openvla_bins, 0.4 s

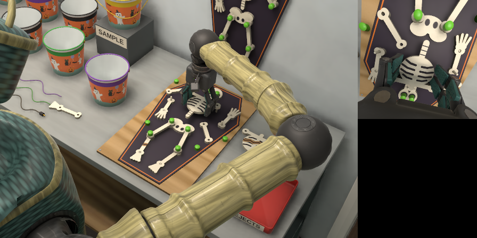R 62 -50 1495, -5 71 70, -82 -43 38, 76. Camera 1057, 5 -71 -70

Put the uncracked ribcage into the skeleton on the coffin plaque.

127 133 133 128 128 128 151
